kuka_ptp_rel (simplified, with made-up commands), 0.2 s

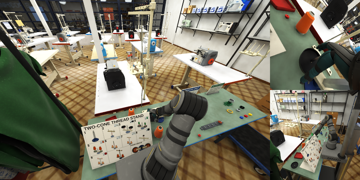R joints 59 28 18 127 76 23 -128, 395 -174 70, -1 1 -100, 97 23 -1, 81, tips 13 -19 98, 18 97 99, 3 98 101. Torso joints 560. Base. Camera 19 128 763, 72 -27 -64, -36 -93 0

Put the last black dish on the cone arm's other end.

PTP_REL {A1 -1.62, A2 -3.98, A3 -1.53, A4 0.30, A5 -4.87, A6 2.08, A7 6.90}
